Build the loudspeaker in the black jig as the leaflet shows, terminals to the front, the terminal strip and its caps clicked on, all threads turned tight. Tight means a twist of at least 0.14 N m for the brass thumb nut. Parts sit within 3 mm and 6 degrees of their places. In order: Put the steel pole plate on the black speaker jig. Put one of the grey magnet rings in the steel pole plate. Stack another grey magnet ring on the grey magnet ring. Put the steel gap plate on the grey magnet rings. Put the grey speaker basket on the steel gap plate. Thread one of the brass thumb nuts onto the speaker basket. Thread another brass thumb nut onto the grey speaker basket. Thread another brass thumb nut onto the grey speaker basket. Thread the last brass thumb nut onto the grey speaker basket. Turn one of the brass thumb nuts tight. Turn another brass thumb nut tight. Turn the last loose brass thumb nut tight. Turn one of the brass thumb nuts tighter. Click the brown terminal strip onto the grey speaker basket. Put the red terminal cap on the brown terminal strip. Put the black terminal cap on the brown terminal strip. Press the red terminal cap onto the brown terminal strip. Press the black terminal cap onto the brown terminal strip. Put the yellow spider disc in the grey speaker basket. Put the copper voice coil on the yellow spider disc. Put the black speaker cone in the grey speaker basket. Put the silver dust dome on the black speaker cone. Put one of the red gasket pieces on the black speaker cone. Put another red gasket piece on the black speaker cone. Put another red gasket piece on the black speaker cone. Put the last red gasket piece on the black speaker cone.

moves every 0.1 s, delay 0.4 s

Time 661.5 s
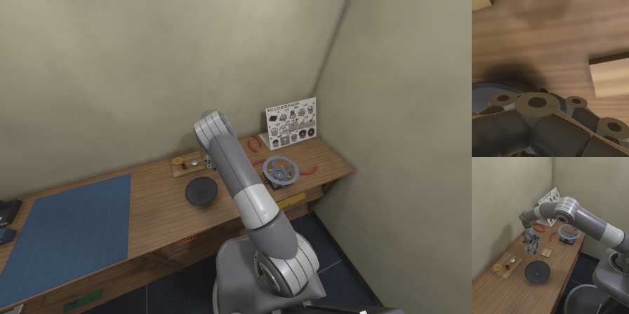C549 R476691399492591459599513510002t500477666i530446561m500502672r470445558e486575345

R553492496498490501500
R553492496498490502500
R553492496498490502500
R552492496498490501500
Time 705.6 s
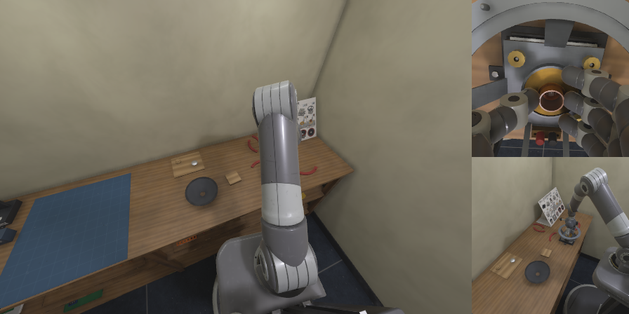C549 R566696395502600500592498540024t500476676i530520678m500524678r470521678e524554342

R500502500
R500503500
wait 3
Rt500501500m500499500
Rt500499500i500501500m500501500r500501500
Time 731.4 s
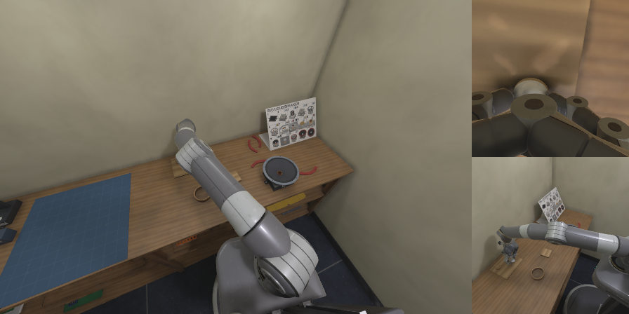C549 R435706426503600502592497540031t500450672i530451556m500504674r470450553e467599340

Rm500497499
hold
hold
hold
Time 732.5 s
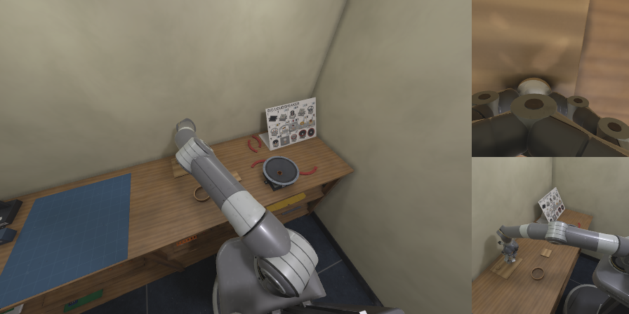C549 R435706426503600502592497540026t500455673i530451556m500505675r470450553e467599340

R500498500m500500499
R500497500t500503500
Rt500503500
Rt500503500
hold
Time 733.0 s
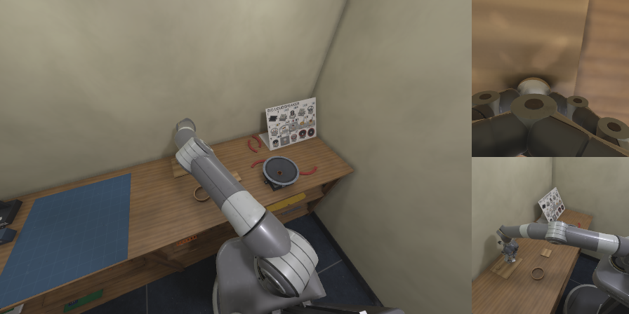C549 R435705426503600502592497540025t500456673i530451556m500504674r470450553e467598340

hold
Rm500499500
Rt500497499
hold
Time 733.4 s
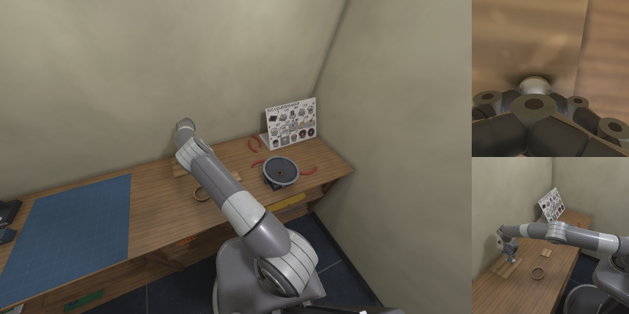C549 R435705426503600502592497540022t500459673i530451556m500504674r470450553e467598340

hold
Rt500497499
hold
Rt500497499
hold
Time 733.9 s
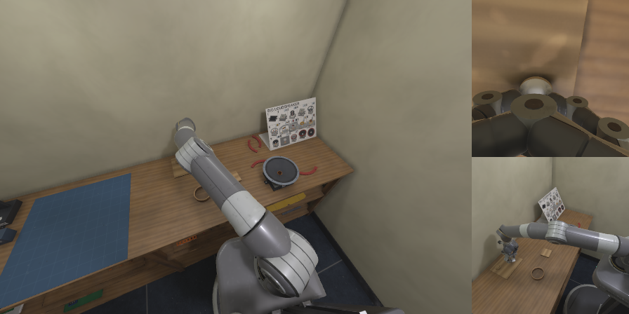C549 R435705426503600502592497540023t500457672i530451556m500504674r470450553e467598340

Rt500497499
hold
Rt500497499
hold
Rt500498499
hold
R500499500500501500500
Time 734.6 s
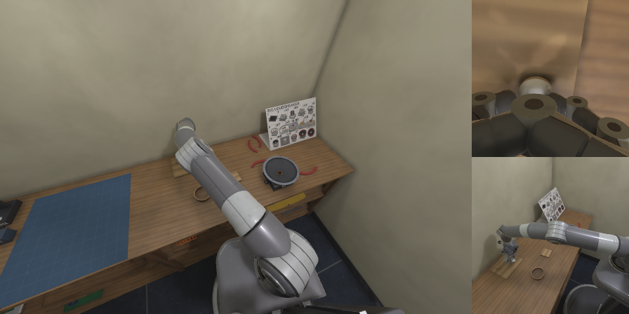C549 R435705426503600502592497540029t500451670i530451556m500504674r470450553e467598340

R501496499500506500500
R501493498500512500500t500501500
R501495496500521501500
R502498495500530501500e492500492
R502500494500534501500
R502500494500533501500
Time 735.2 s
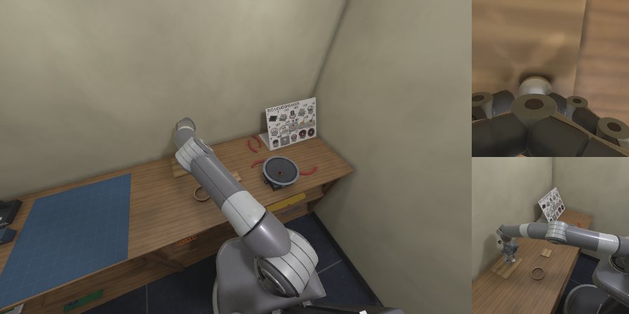C549 R435704426503600501594497534030t500450670i530451556m500504674r470450553e466597339

R502500496500526500500
R502500497500518500500
R500500498500510500500
hold
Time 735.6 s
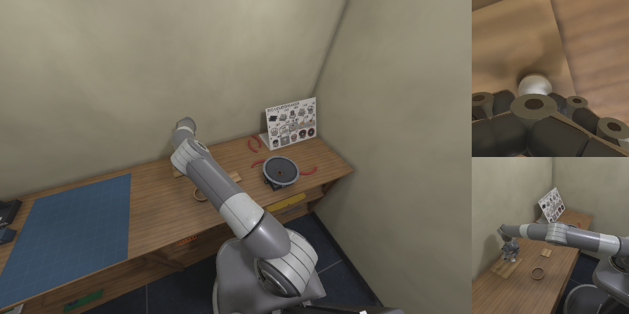C549 R436703423502600500599498489029t500451670i530451556m500504674r470450553e463597336

R501500500
hold
hold
hold
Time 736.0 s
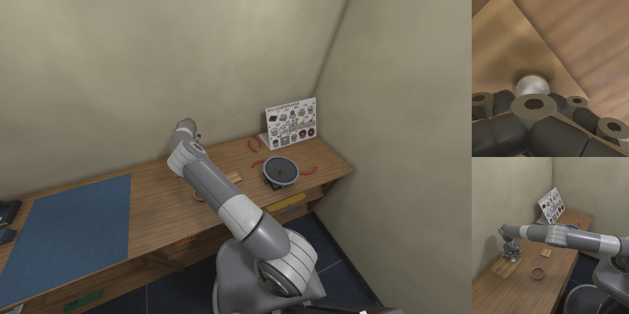C549 R436703422502600500594498466029t500451670i530451556m500504674r470450553e462597335

Rt500502500
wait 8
R500503500
R499507500500500501500
R500507501
R500505500
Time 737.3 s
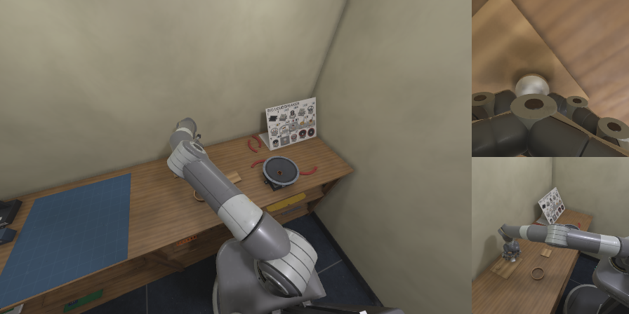C549 R436703422502600500594498467028t500452670i530451556m500504674r470450553e462597335

R500503500
R500503500
R500502500
hold
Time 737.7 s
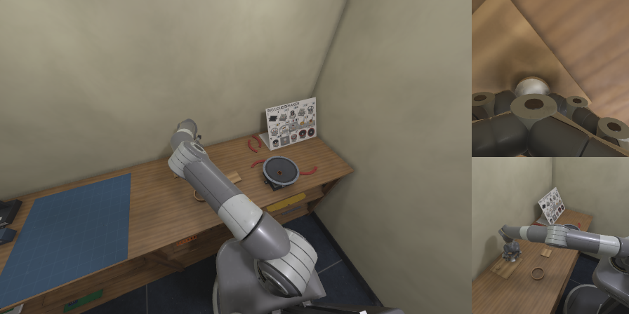C549 R436706422501600500594499467028t500452670i530451556m500504674r470450553e462598335

hold
Rt500502500m500501500
hold
hold
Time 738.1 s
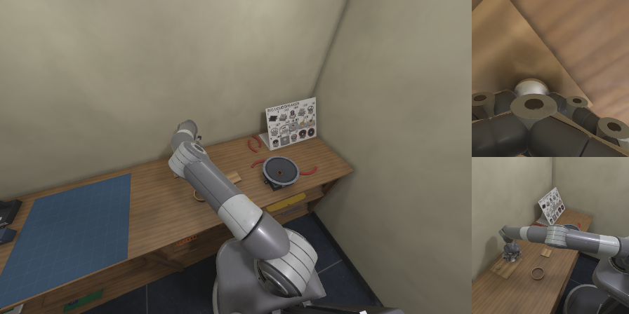C549 R436706422501600500594499467028t500452670i530451556m500504674r470450553e462599335

hold
hold
Rm500499500
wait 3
Rt500503500m500497498
hold
Rt500503500m500496498
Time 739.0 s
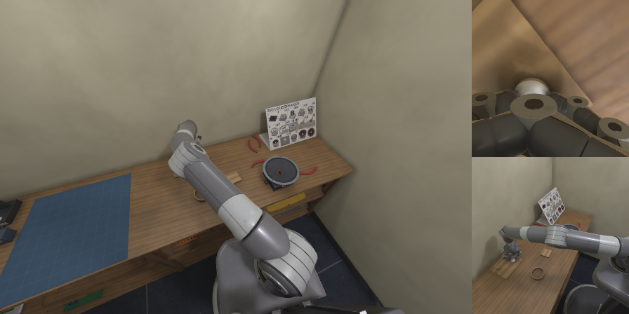C549 R436706422501600500594499467027t500454670i530451556m500504674r470450553e462599335

Rt500503500
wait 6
R500499500
hold
R500499500
R500498500
hold
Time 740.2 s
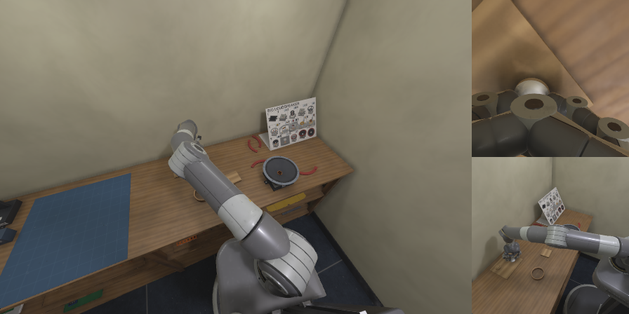C549 R436706422501600500594499467025t500455670i530451556m500503673r470450553e462599335

R500498500
R500498500
hold
hold
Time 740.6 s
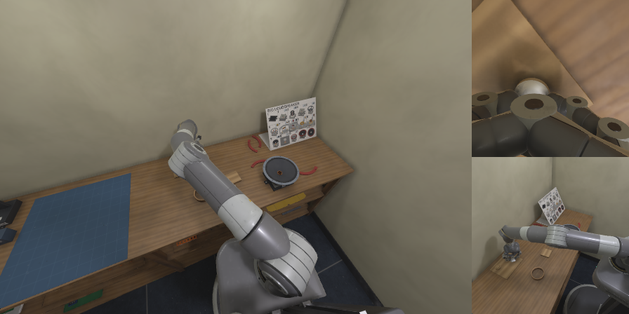C549 R436705423501600500594499467025t500455670i530451556m500503673r470450553e462598335

hold
hold
hold
R502488499
